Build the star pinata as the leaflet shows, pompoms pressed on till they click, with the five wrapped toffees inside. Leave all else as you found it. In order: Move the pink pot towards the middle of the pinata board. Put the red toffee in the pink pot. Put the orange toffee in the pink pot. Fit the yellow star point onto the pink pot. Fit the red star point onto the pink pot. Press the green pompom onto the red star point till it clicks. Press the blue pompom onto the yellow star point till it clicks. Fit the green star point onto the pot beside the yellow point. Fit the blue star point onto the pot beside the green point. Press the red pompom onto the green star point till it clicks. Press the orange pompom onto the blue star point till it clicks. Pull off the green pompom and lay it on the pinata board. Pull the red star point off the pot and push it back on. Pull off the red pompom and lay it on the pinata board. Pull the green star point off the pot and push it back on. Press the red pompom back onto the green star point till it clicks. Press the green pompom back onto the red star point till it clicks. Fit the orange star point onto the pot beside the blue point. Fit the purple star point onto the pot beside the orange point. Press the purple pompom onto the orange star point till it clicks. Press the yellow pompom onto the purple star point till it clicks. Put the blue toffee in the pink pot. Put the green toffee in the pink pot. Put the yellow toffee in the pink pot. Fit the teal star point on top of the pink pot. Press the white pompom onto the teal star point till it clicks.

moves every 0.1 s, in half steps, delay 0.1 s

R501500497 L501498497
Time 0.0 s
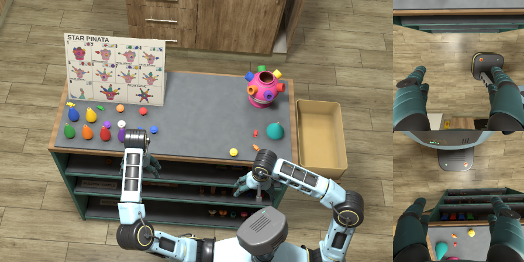C558 R569881418500600500400500508112t519434631i519566631m481566631r481434631e636842386 L465880438500600500600500492112t519566631i519434631m481434631r481566631e468853367

R501496497 L501496497
R501488497e498490501 L501488497e500490500
R503476497e500476500 L501476497e500476500
R503462497e500462500 L503462497e500462500
R503450497e500452500 L503450497e501452502
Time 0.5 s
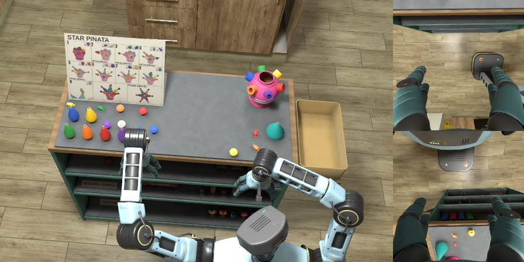C558 R569879418500600500400500508112t519434631i519566631m481566631r481434631e636840386 L465878438500600500600500492112t519566631i519434631m481434631r481566631e468852367

R501440497e496448501 L504438499e501446504
R501434497e496446499 L502432499e502442506
R502438499e496446501 L502436499e501444504
R502442499e498446501 L501442497e501446502
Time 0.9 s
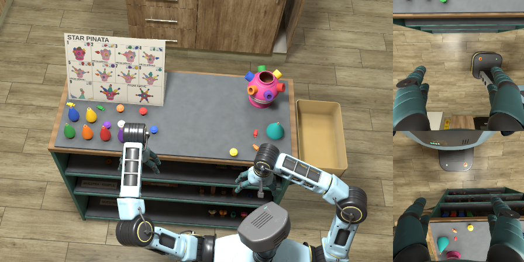C558 R569870418500600500400500508112t519434631i519566631m481566631r481434631e636832386 L465869438500600500600500492112t519566631i519434631m481434631r481566631e468843367

R503446497e498446501 L503444497e500446500
R503444497e498446501 L503444497e500446500
R503446497e500446500 L503444497e500446500
R501446497e498446501 L501444497e500446500
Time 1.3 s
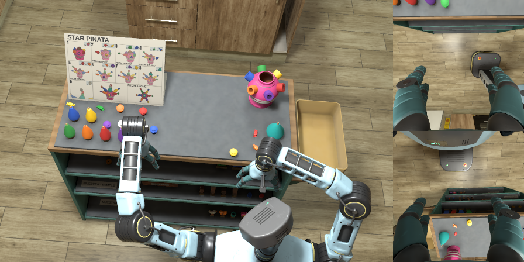C558 R569860418500600500400500508112t519434631i519566631m481566631r481434631e636823386 L465860438500600500600500492112t519566631i519434631m481434631r481566631e468834367

R501448497e500446500 L501446497e498446501
R501446497e498446501 L501446497e498446501
R501444497e500446500 L501444497e500446500
R503444497e500446500 L503444497e501446502
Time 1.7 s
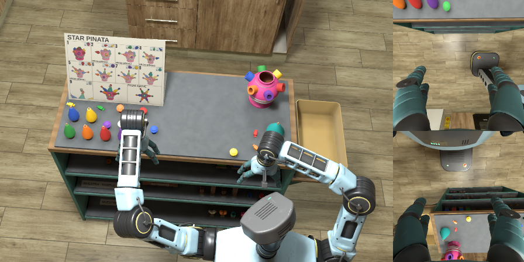C558 R569853418500600500400500508112t519434631i519566631m481566631r481434631e636814386 L465852438500600500600500492112t519566631i519434631m481434631r481566631e468825367

R503446497e500446500 L503444497e501446502
R503448497e500446500 L504446499e500446500
R502446499e499446503 L501444497e498446501
R502444499e499446503 L501444497e498446501
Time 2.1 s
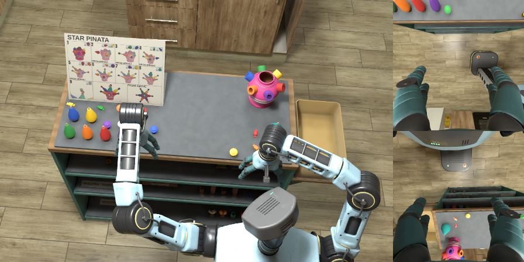C558 R569843418500600500400500508112t519434631i519566631m481566631r481434631e636805386 L465842438500600500600500492112t519566631i519434631m481434631r481566631e468816367

R501446497e499446503 L501444497e498446501
R503446497e500446500 L503446497e500446500
R503452497e502446499 L503450497e497448499
R503460497e503450501 L503460497e497452497
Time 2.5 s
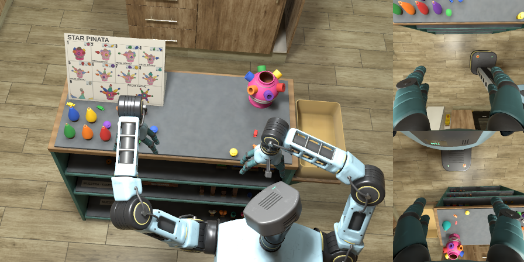C558 R568834418500600500400500508112t519434631i519566631m481566631r481434631e636796386 L465833438500600500600500492112t519566631i519434631m481434631r481566631e468807367

R501474497e503464501 L501472497e495466498
R501486497
hold
hold
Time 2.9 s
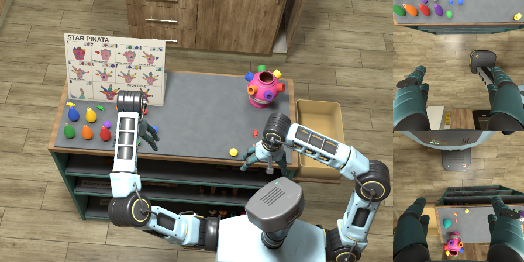C558 R569829418500600500400500508112t519434631i519566631m481566631r481434631e636789386 L465828438500600500600500492112t519566631i519434631m481434631r481566631e468801367

hold
hold
R504498499501498502500 L503498497
R505496507501492502500
R508496521501484504500
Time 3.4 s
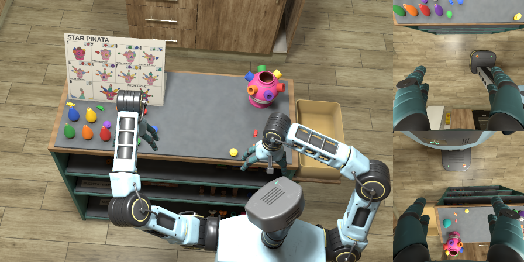C558 R569828419500600500400500508112t519434631i519566631m481566631r481434631e637789386 L465827438500600500600500492112t519566631i519434631m481434631r481566631e468801367

R514494538502472506500e504510518
R519494557503460508500e509512524
R527492573503448509500e513516529
R534494588506438511500e516522539
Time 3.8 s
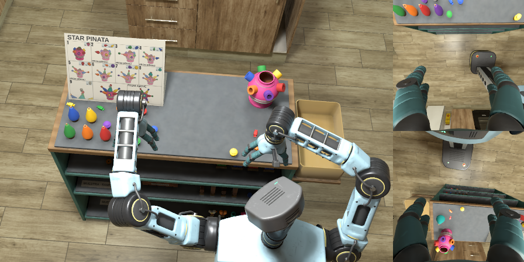C558 R570828425496600500400496491112t519434631i519566631m481566631r481434631e638791389 L465827438500600500600500492112t519566631i519434631m481434631r481566631e468801367

R546500603509430512500e520528544
R556506614512422510500e523534547
R568516624516416509500e524538549
R581526630517412506500e527542550
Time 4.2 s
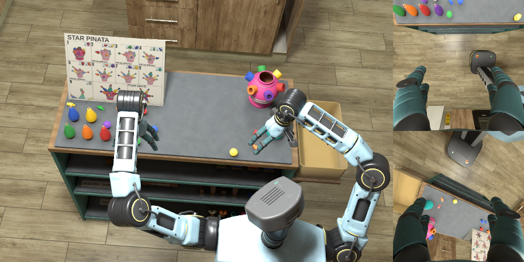C558 R577828443490599502413492452112t519434631i519566631m481566631r481434631e641795396 L465827438500600500600500492112t519566631i519434631m481434631r481566631e468801367

R595538632518410502500e527546552
R607550631518410498500e527550552
R618562625518410496500e527554550
R628572617516410492500e527556545
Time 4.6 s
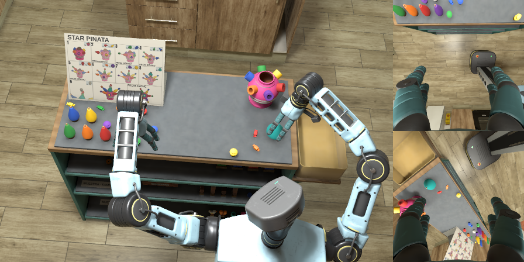C558 R592834465486599504448496415112t519434631i519566631m481566631r481434631e645802405 L465827438500600500600500492112t519566631i519434631m481434631r481566631e468801367

R634580605515412488500e526558542
R635586591512414487500e525558540
R634588575507420485500e523556534
R628586560505426485500e523550528
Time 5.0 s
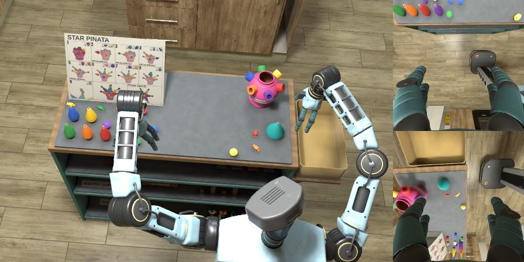C558 R614847482489599504496504400112t519434631i519566631m481566631r481434631e650812412 L465827438500600500600500492112t519566631i519434631m481434631r481566631e468801366

R619582546503432484500
R608574533501440485500
R594564523500448487500
R576552515498460490500
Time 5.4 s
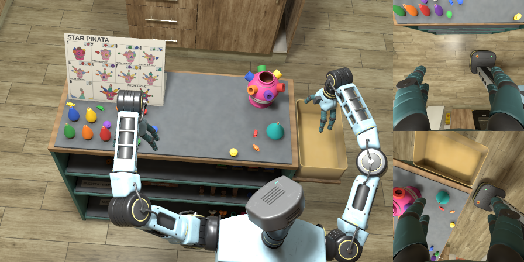C558 R633861490496600502534503406112t519434631i519566631m481566631r481434631e653820416 L465827438500600500600500492112t519566631i519434631m481434631r481566631e467801366

R557538509497470492500
R537524503498480494500
hold
hold
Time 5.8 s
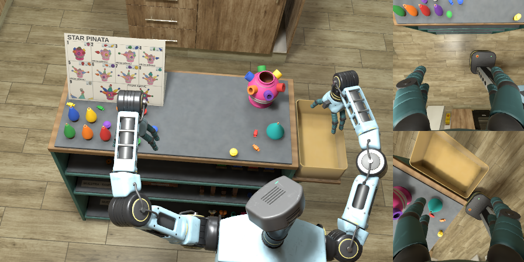C558 R642867492499600500549500413112t519434631i519566631m481566631r481434631e655824418 L465827438500600500600500492112t519566631i519434631m481434631r481566631e468801366

hold
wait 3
R502498495
R502498493
hold
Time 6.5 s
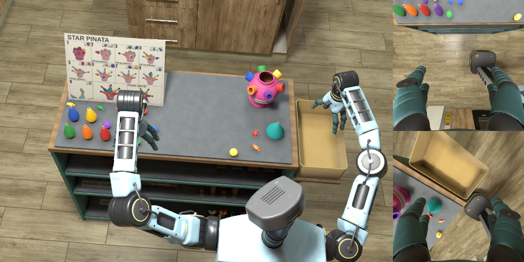C558 R643867492500600500550500414112t519434631i519566631m481566631r481434631e655825417 L465827438500600500600500492112t519566631i519434631m481434631r481566631e468801366

hold
hold
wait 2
L494504494502494499500
L483512489505484496500
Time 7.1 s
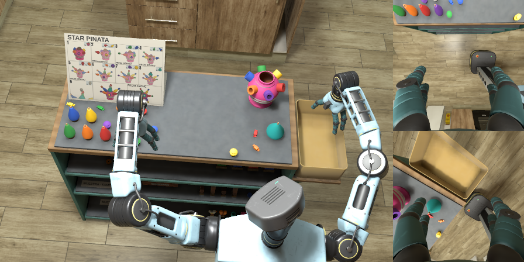C558 R643867492500600500550500414112t519434631i519566631m481566631r481434631e656824417 L465827438500600500600500492112t519566631i519434631m481434631r481566631e468801366

L469524484507470491500e475528477
L458540479510458486500e461544469
L455558480511448479500e450562463
L457576486511440472500e443578461
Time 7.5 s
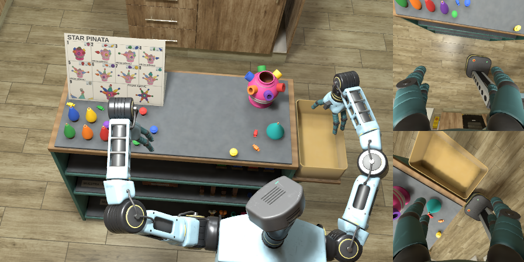C558 R643867492500600500550500414112t519434631i519566631m481566631r481434631e656825417 L459832436505600505599494509112t519566631i519434631m481434631r481566631e464805363

L468592495510436469500e439594467
L489606510506436464500e439608478
L519612529505438460500e441618496
L552610549500442460500e447622517
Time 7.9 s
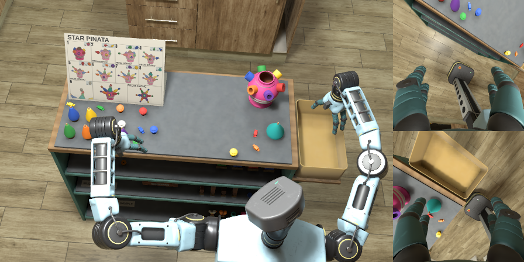C558 R643867492500600500550500414112t519434631i519566631m481566631r481434631e656825417 L455848436521597515587475543112t519566631i519434631m481434631r481566631e454819357

L575604554491454463500e454622542
L588598549479468471500e463614569
L596586542471482485500e475598588
L601570538470490498500e486574603
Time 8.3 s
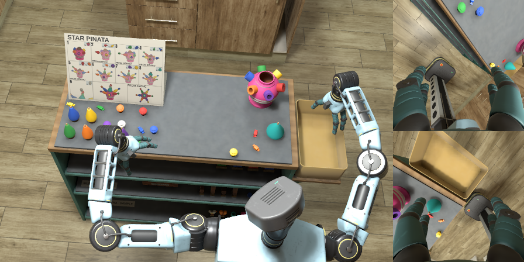C558 R643867492500600500550500414112t519434631i519566631m481566631r481434631e656825417 L466865444536592516566463565112t519566631i519434631m481434631r481566631e446839361

L605550536472496510500
L600532534476498522500
Re498502501 L591516529481498530500e517504605
L577504525487496535500e521486592
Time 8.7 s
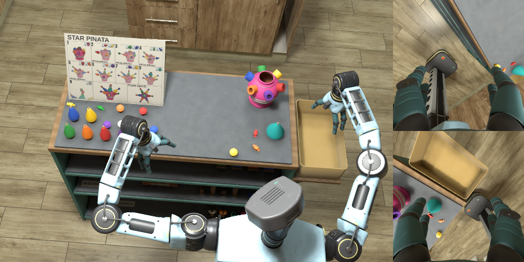C558 R643867492500600500550500414112t519434631i519566631m481566631r481434631e656825417 L482874450530595502566478572112t519566631i519434631m481434631r481566631e445849378

L563492520495494538500e524468578
L550486516500492540500e525460568
L534484511502492533500e522462549
L522486507503494525500
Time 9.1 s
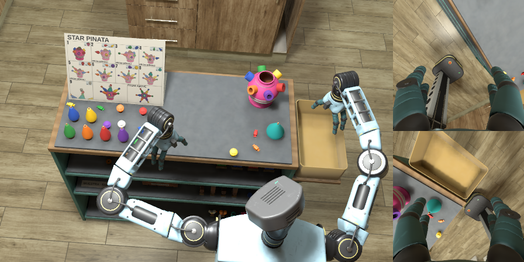C558 R643867492500600500550500414112t519434631i519566631m481566631r481434631e656825417 L492874454510600499566495575112t519566631i519434631m481434631r481566631e448846392

L511490502502496516500
L506494500
hold
hold
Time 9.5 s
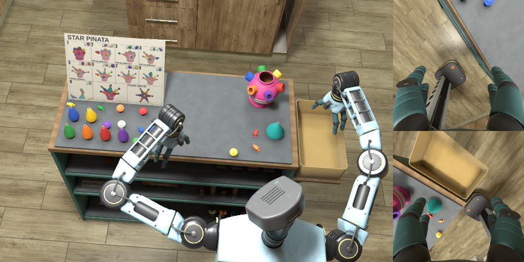C558 R643867492500600500550500414112t519434631i519566631m481566631r481434631e656825417 L494872455500600500565500576112t519566631i519434631m481434631r481566631e451843397

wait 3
L501498496
L502498495
hold
hold
L501498497
hold
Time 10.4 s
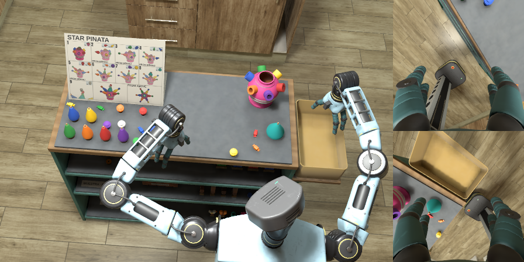C558 R643867492500600500550500414112t519434631i519566631m481566631r481434631e656825417 L494872454500600500565500576112t519566631i519434631m481434631r481566631e451843397

hold
B502502500
B507507501
B515515501
B524523502
L493504505500500500500 B532531502
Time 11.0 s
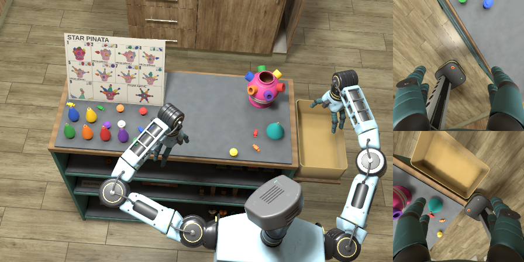C558 R641867494499600500550501414112t519434631i519566631m481566631r481434631e653825420 L492872456500600500565500576112t519566631i519434631m481434631r481566631e448843399

B539537503
B544543503
B547546504
B549548504
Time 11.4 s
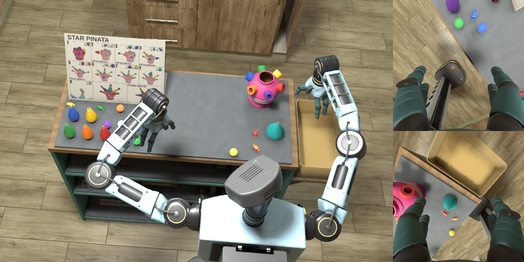C558 R626868512500600500551500414112t519434631i519566631m481566631r481434631e639825437 L477872473500600500564500577112t519566631i519434631m481434631r481566631e435843415

B549548504
B548546503
B545543503
B540539503
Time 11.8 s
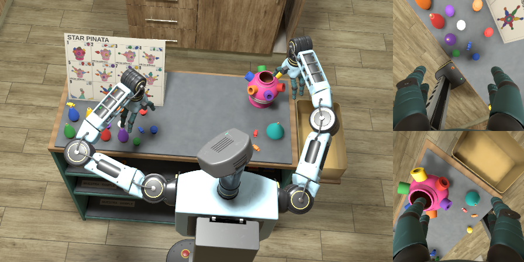C558 R606867534500600500552500415112t519434631i519566631m481566631r481434631e621825459 L457873494500600500563500578112t519566631i519434631m481434631r481566631e416843435

B534533503
B527526502
B519518501
B509510500
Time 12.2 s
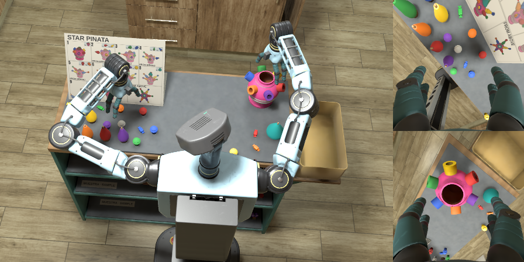C558 R591867550500600500553500415112t519434631i519566631m481566631r481434631e608825475 L443873509500600500563500578112t519566631i519434631m481434631r481566631e402843449

hold
hold
hold
hold
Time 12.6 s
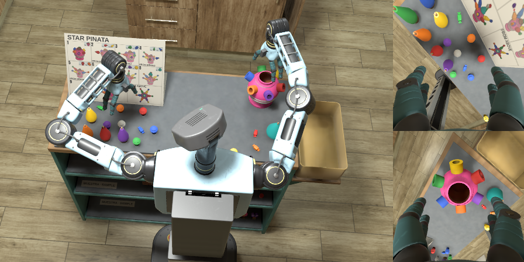C558 R590867552500600500553500415112t519434631i519566631m481566631r481434631e605824478 L442872510500600500563500578112t519566631i519434631m481434631r481566631e400843452

hold
hold
hold
hold
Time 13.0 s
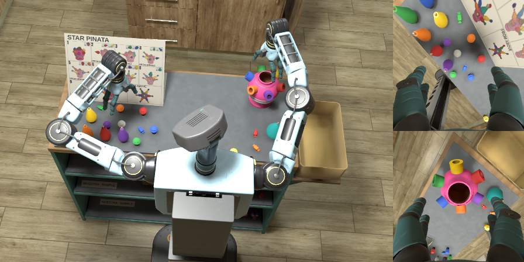C558 R589867553500600500553500415112t519434631i519566631m481566631r481434631e605825478 L441873511500600500563500578112t519566631i519434631m481434631r481566631e400843452

R502498495t500507500i500493500m500493500r500507500
R501498497t500512500i500488500m500488500r500512500
Rt500512500
R501500497t500510500i500489500m500490500r500510500
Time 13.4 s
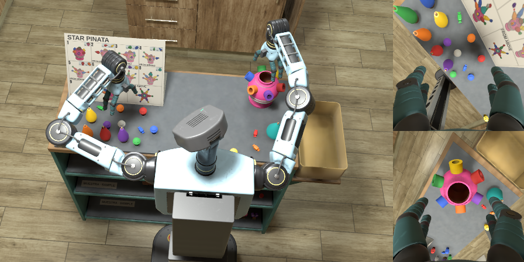C558 R589867552500600500553500415104t519440631i519560632m481560632r481440632e605825478 L442872511500600500563500578112t519566631i519434631m481434631r481566631e400843452

R506508498t500505501i500492501m500492501r500508501
R510518498t500503500i500497500m500497500r500503500
R513538500t500506500i500491501m500491501r500509501
R515554501t500514500i500479500m500479500r500521500
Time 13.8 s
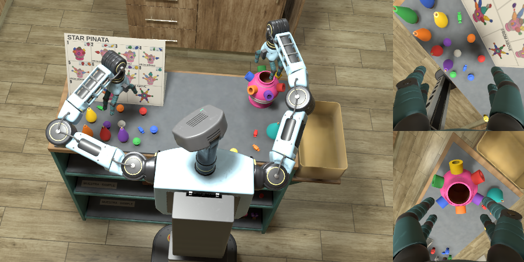C558 R590868553500600500553500415084t519450632i519550632m481550632r481450632e605825478 L441872511500600500563500578112t519566631i519434631m481434631r481566631e400843452

R513564500t500502500i500496500m500496500r500504500
R510562498t500495500i500506499m500506499r500494499
R506554498502502499500t500492499
R501544497t500495499
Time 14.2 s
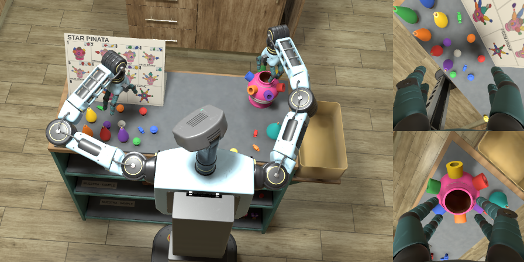C558 R592878553500600500553500415071t519455632i519542632m481542632r481458632e608828478 L441872511500600500563500578112t519566631i519434631m481434631r481566631e400843452

R501530497
R499520498500500500500
R501510497
hold
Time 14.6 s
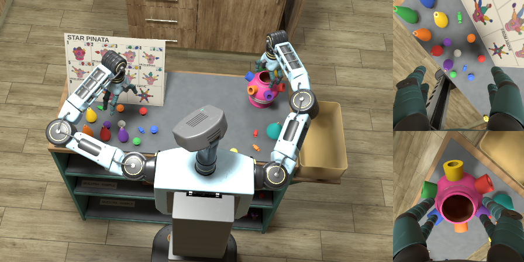C558 R592884553500600500552500415083t519450631i519549632m481549632r481451632e610831478 L441872511500600500563500578112t519566631i519434631m481434631r481566631e400843452

hold
hold
Rt500512500i500489499m500489499r500511499 L497490499t500488500i500512500m500512500r500488500
R501500497 L494482500500496500500
Rt500512500i500489500m500489500r500511500 L478480504500490500500t500489500i500511500m500511500r500489500
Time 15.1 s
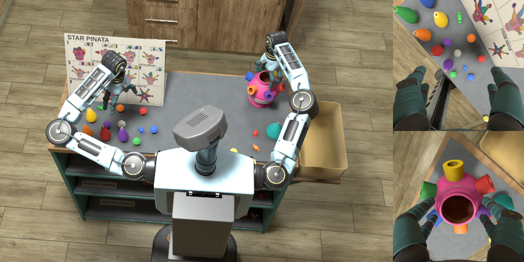C558 R592885553500600500552500415080t519452631i519548631m481548631r481452631e610831478 L441872511500600500563500578111t519564631i519436631m481436631r481564631e400843452

Rt500506500i500489500m500489500r500511500 L462486507500482500500t500489499i500510499m500510499r500490499
Rt500504500i500494500m500494500r500506500 L440500511500472500500t500489500i500511500m500511500r500489500
R501500496t500509499i500487499m500487499r500513499 L424514515500462500500t500489500i500511500m500511500r500489500
Rt500513498i500482497m500481497r500520497 L415528518501456502500t500488500i500512500m500512500r500488500
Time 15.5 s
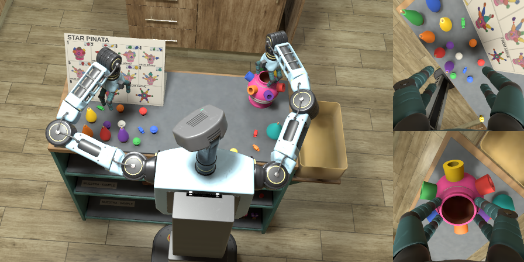C558 R592885553500600500552500415056t519463631i519535631m481536631r481462631e610831478 L436870512500600500556500583081t519548631i519450631m481450631r481550631e400843451

R501498496t500513498r500521497 L413538519501452502500t500488500i500511500m500511500r500489500
R501488496r500520496 L413544519501450502500t500495500i500511500m500511500r500489500
R498476494 L413550517501450502500t500495500i500505500m500505500r500495500
R486462490i500483496m500482496 L416554516501450502500i500505500m500505500r500495500
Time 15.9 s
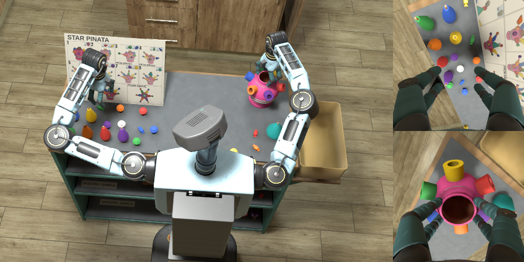C558 R592885553500600500552500415052t519465631i519534631m481535631r481464631e610831478 L422876516501600499532500595056t519535631i519463631m481463631r481537631e398846448

R466452483 L422560513503452501500t500495499i500505499m500505499r500495499
R438452469 L436566512503460501500t500499500i500501500m500501500r500499500
R413458459 L451568507503470501500i500501500m500501500r500499500
R393470452 L474558503501482502500
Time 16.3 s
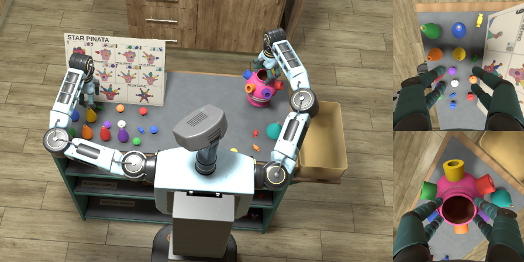C558 R587879552500600500552500415052t519465631i519534631m481535631r481464631e609828477 L409885519501600500506500600047t519531631i519468631m481468631r481532631e397848445

R386478450e474472499 L487544500
R383486449e468474501 L497524499
R383490447e463478503
R383496447e458482507
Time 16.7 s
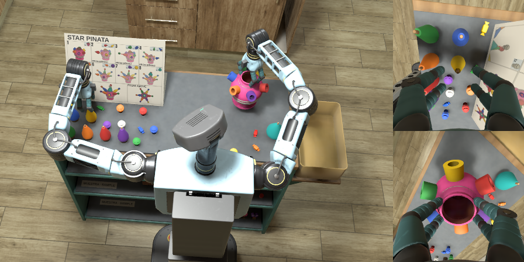C558 R569875544501600500552500415052t519465631i519534631m481535631r481464631e606823477 L405894520500600500498500600048t519532631i519468631m481468631r481532631e397850444

R381498448e452486509
R383502449e448488510
R388504449e445492512
R396508453e447496511
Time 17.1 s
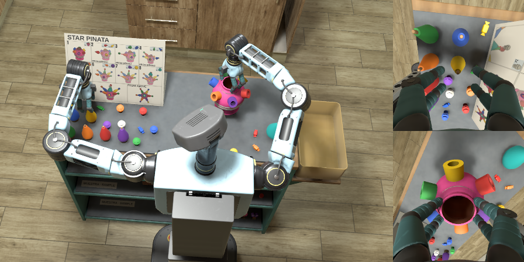C558 R549875536501600500552500415052t519465631i519534631m481535631r481464631e599820478 L405894520500600500498500600048t519532631i519468631m481468631r481532631e397850444

R406512458e448500510 L503498497
R423520464e455504510
R438526471e460506508
R460530478
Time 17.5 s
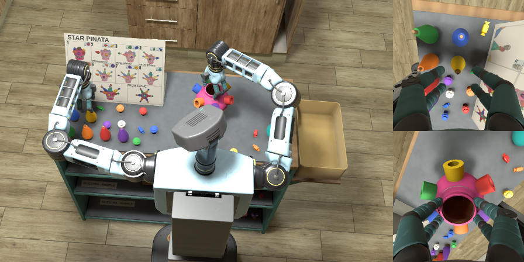C558 R532878530501600500552500415052t519465631i519534631m481535631r481464631e591819479 L405894520500600500498500600048t519532631i519468631m481468631r481532631e397850444

R478532487
R493526492
R499518496
hold
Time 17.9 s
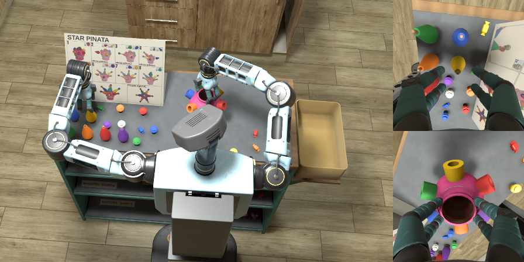C558 R527884527500600500552500415052t519465631i519534631m481535631r481464631e587821480 L405894520500600500498500600048t519532631i519468631m481468631r481532631e397850444

hold
hold
hold
hold
hold
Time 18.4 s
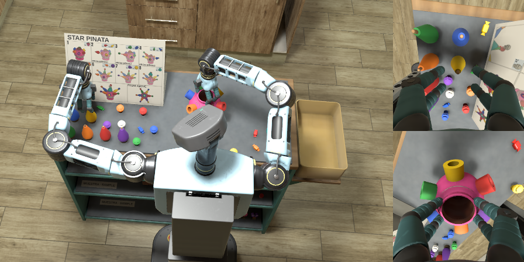C558 R527885527500600500552500415052t519466631i519534631m481535631r481464631e587821481 L405894520500600500498500600048t519532631i519468631m481468631r481532631e397850444

R503502497t500506499i500491499m500491499r500510499
R503500497t500500501i500501500m500501500r500500501
Rt500498500i500502500m500502500r500498500
R501498496t500496500i500504500m500504500r500496500
R501488496t500490500i500510500m500509500r500491500
R502474495t500490500i500511500r500491500
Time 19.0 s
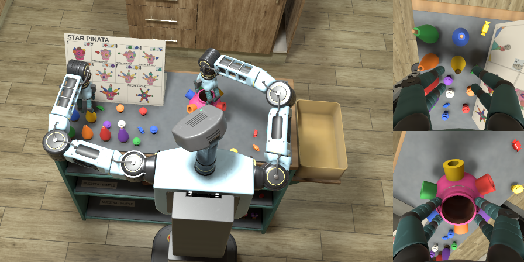C558 R527885527500600500552500415059t519462631i519537631m481538631r481461631e588821481 L405894520500600500498500600048t519532631i519468631m481468631r481532631e397850444

R507456495t500493500i500507500m500506500r500495500
R514446493500498500500t500498500
R534450483500496500500
R560462472500490500500t500501500
